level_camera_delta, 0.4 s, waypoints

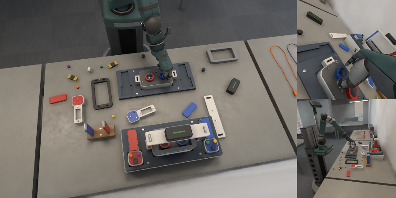R 94 745 451, -1 100 -2, 47 -1 -88, 33, tips 15 14 124, 15 79 125, 7 43 70. Base. Camera 826, 3 92 39, 100 -3 0

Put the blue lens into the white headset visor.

R485495528509500504499t500500500i500501500m500501504
